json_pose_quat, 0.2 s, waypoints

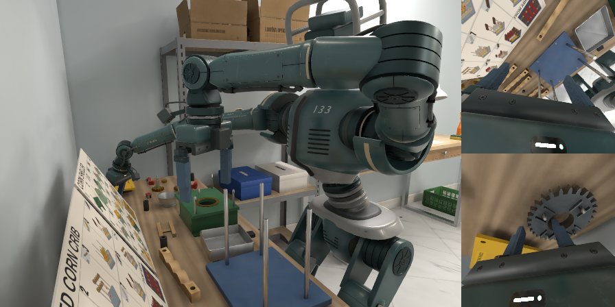R 595 -586 32, 26 -22 -94, 67 74 1, 54. L 460 129 271, 0 -1 -100, -87 -50 0, 110. Base. Camera 648 637 455, -42 -88 -22, -90 43 -2
{"right": {"position": [0.595, -0.586, 0.032], "rotation": [0.162, 0.357, 0.918, -0.059], "gripper": 0.054}, "left": {"position": [0.460, 0.129, 0.271], "rotation": [0.002, 0.865, -0.502, 0.002], "gripper": 0.110}, "base": [0.000, 0.000, 0.000]}

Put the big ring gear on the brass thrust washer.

{"right": {"position": [0.595, -0.586, 0.027]}}
